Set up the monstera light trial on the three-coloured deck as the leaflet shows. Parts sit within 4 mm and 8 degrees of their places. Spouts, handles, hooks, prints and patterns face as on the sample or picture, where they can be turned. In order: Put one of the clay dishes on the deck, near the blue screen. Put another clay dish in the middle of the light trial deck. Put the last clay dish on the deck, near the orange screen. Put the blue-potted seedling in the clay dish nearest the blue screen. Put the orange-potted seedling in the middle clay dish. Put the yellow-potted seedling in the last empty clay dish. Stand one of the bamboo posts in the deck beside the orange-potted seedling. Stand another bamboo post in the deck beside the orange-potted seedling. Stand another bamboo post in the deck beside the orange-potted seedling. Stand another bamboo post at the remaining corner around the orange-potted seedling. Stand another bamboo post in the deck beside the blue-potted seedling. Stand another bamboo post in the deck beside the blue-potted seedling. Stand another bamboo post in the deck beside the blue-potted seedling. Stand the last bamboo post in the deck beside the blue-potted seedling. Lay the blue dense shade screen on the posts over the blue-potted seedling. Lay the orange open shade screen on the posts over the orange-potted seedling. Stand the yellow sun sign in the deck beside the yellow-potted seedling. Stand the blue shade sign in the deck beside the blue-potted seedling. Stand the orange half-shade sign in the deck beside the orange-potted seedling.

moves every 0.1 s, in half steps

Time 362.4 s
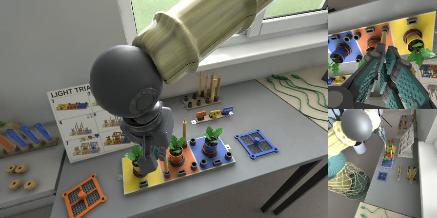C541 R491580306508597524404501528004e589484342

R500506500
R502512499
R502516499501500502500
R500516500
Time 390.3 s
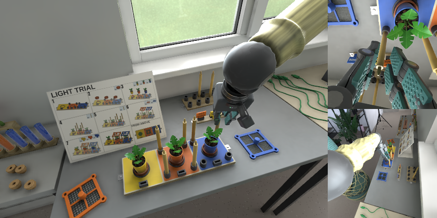C541 R539589340505592538401501511020e638486359

R499496498
R499484491
R499466491497498499500
R504450517497494499500e537484497
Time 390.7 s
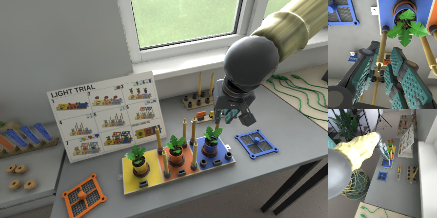C541 R539587339505593537401501511020e639484358

R511444550494490499500e559490499
R518466582493486500500e570506504
R520490602493484500500e569518507
R521502608494486499500e560528508
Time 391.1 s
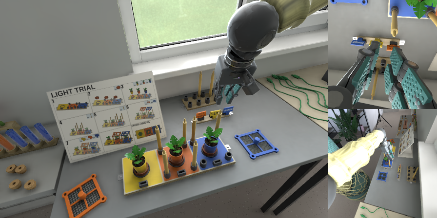C541 R542578355502594533400502500020e653485359

R521502608496486501500e554526505
R521502608497486499500e548524504
R521502608497484499500e541524504
R521504608496484501500e538524503
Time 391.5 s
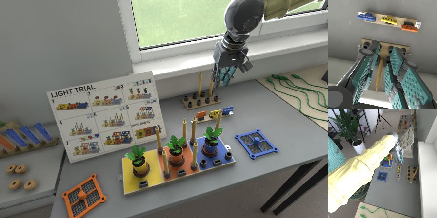C541 R546578379498596529401502489020e663491360

R522504605496486501500e529526505
R521506604497486499500
R517508594498488501500
R510512565498490501500
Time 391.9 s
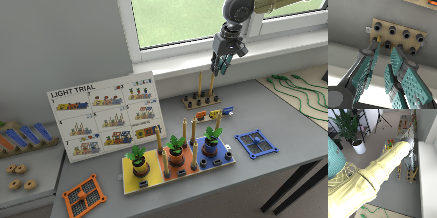C541 R550580401495597525402501479020e667495361

R505512537
R501508516501498502500
hold
hold
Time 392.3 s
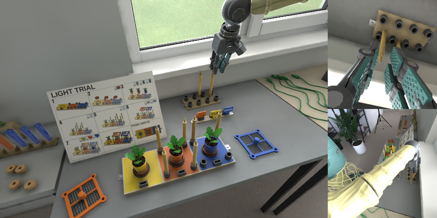C541 R551582407494597525403500476020e668497361

hold
R498508501
R498518504
R496528505e492516506
